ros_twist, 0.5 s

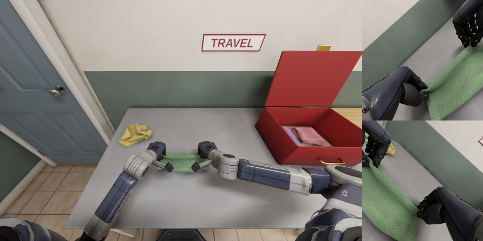R 469 -107 841, 23 5 -97, 94 23 24, 0, tips 16 39 125, 23 53 127, 3 52 126, -12 47 122, -27 49 110. L 466 95 840, 22 -6 -97, -94 23 -23, 0, tips 15 -35 125, 21 -52 126, 3 -48 126, -13 -47 122, -28 -49 109. Base. Head 0 42. Camera 116 -1 1405, 74 0 -67, 0 -100 0

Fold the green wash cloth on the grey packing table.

right_twist: {linear: {x: -0.008, y: 0.000, z: 0.014}, angular: {x: 0.12, y: -0.49, z: 0.01}}
right_gripper: {position: 0.000}
right_thumb: {thumb_x: 0.000, thumb_y: 0.000, thumb_z: 0.000}
right_index: {index_x: 0.000, index_y: 0.000, index_z: 0.000}
right_middle: {middle_x: 0.000, middle_y: 0.000, middle_z: 0.000}
right_ring: {ring_x: 0.000, ring_y: 0.000, ring_z: 0.000}
right_little: {little_x: 0.000, little_y: 0.000, little_z: 0.000}
left_twist: {linear: {x: -0.004, y: 0.000, z: 0.016}, angular: {x: -0.13, y: -0.49, z: 0.01}}
left_gripper: {position: 0.000}
left_thumb: {thumb_x: 0.000, thumb_y: 0.000, thumb_z: 0.000}
left_index: {index_x: -0.001, index_y: 0.002, index_z: -0.002}
left_middle: {middle_x: 0.000, middle_y: 0.000, middle_z: 0.000}
left_ring: {ring_x: 0.000, ring_y: 0.000, ring_z: 0.000}
left_little: {little_x: 0.000, little_y: 0.000, little_z: 0.000}
cmd_vel: {linear: {x: 0.000, y: 0.000}, angular: {z: 0.000}}
head: {pan: 0.00, tilt: 0.00}
